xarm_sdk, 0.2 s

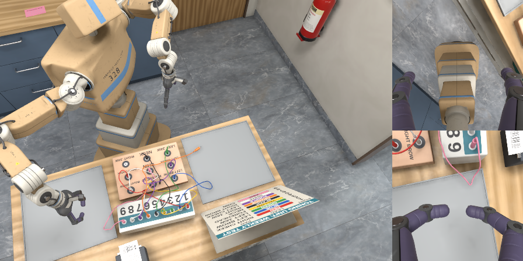R 186 -650 178, 30 6 -95, 35 -94 5, 22, tips 0 -19 130, 0 19 131. L 347 -18 188, 0 0 -100, 0 -100 0, 126, tips 0 75 146, 0 -74 147. Base. Camera 642 -785 1310, -9 47 -88, 97 26 3
right.set_servo_cartesian([185.6, -649.8, 177.8, 177.1, -17.8, 21.3])
right.set_gripper_position(146)
right.move_thumb(0.0, -19.2, 129.7)
right.move_index(0.0, 19.0, 130.8)
left.set_servo_cartesian([347.1, -18.4, 188.3, -180.0, 0.1, 0.0])
left.set_gripper_position(850)
left.move_thumb(0.0, 74.6, 146.0)
left.move_index(0.0, -74.0, 146.6)
base.move(0.0, 0.0, 0.0)

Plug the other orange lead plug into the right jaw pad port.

right.set_servo_cartesian([217.9, -606.5, 171.4, 170.3, -22.2, 42.2])
right.set_gripper_position(150)
right.move_thumb(0.0, -19.5, 129.7)
right.move_index(0.0, 19.5, 130.8)
left.set_servo_cartesian([347.1, -18.5, 188.2, -179.9, 0.1, 0.0])
